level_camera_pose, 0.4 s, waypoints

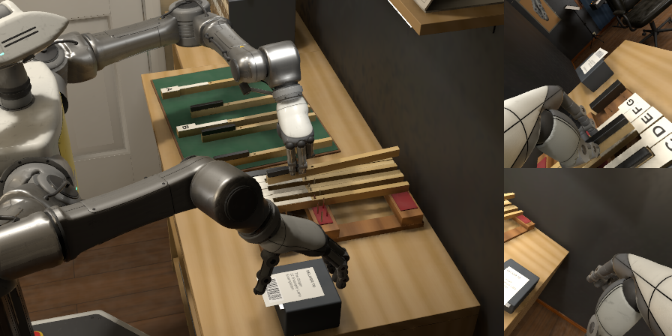R 62 865 806, 0 100 0, 97 0 23, 104, tips 9 -10 133, 25 112 135, 7 113 135, -11 113 131. L 86 1028 1288, 13 99 1, -22 2 97, 6, tips 16 -37 134, 26 -60 136, 7 -59 136, -11 -46 60. Base. Camera 1152, -1 63 78, 100 1 0
R516716452500600500597500523104t500500500i500500500m500500500r500500500 L521757572513599501478502597006t500500500i500500500m500500500r500500500 B500500500

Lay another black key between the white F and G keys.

R515716452500600500597500523104 L525759565514599501478502598000t502481493i498509497m499510495
